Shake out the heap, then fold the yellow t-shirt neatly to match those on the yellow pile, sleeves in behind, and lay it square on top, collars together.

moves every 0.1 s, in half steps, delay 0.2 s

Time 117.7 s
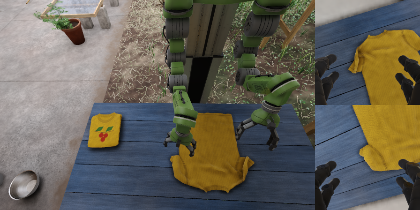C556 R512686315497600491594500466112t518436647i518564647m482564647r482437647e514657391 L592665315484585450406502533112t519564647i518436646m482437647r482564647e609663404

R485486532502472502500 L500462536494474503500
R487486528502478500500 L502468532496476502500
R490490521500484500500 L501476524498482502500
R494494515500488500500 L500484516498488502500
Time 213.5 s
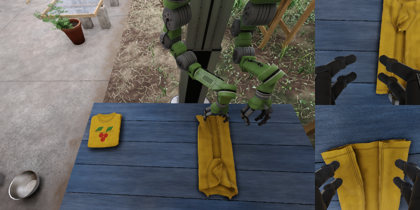C556 R574720368499600497599500488099t518442647i518558646m482558647r482442646e531661434 L609686345498593463400500505040t519528646i518472647m482472646r482528646e614659439

R499516492502500500500
R499516492
R499514492502500500500
R498518496
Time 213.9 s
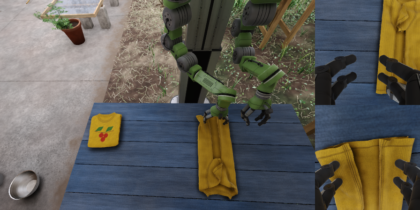C556 R574724366500600499599500488099t518442647i518558646m482558647r482442646e532662431 L609686345498593463400500505040t519528646i518472647m482472646r482528646e614659439

R500518500
R500518502
R500516502
R498516502
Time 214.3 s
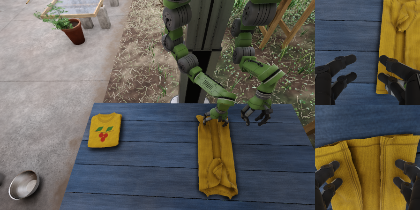C556 R574728365500600500599500488099t518442647i518558646m482558647r482442646e532663430 L609686345498593463400500505040t519528646i518472647m482472646r482528646e614659439

R498514502
R500510502
R500508502
hold
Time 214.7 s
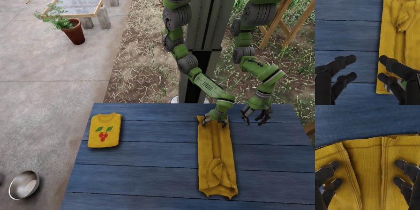C556 R574731365500600500599500488099t518442647i518558646m482558647r482442646e532664430 L609686345498593463400500505040t519528646i518472647m482472646r482528646e614659439

R498500502
hold
Ri500501500
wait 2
R498502502
R498504502
hold
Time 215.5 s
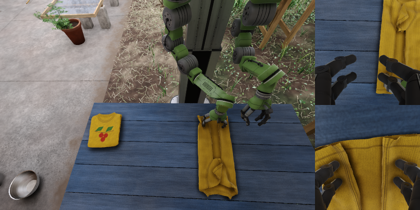C556 R574732365500600500599500488100t518442647i518558646m482558646r482442646e532665430 L609686345498593463400500505040t519528646i518472647m482472646r482528646e614659439

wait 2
R499502506
R499502510
R498502514500498500500
R496502521i500500501r500499501
